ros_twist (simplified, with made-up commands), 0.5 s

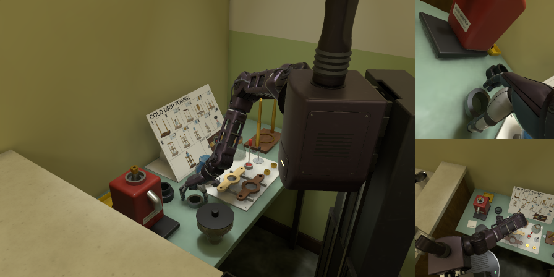R 359 -337 28, 0 0 -100, 99 -12 0, 73, tips 12 -3 105, 20 82 105, 5 82 105, -8 34 55, -18 33 50. Base. Camera 245 653 860, 6 -86 -50, -100 -6 0

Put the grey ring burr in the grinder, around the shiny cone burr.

twist: {linear: {x: 0.000, y: -0.001, z: -0.002}, angular: {x: 0.00, y: 0.00, z: 0.00}}
gripper: {position: 0.061}
thumb: {thumb_x: 0.000, thumb_y: 0.010, thumb_z: 0.000}
index: {index_x: 0.000, index_y: -0.013, index_z: 0.000}
middle: {middle_x: 0.000, middle_y: -0.011, middle_z: 0.000}
ring: {ring_x: 0.000, ring_y: 0.000, ring_z: 0.000}
little: {little_x: 0.000, little_y: 0.000, little_z: 0.000}
cmd_vel: {linear: {x: 0.000, y: 0.000}, angular: {z: 0.000}}
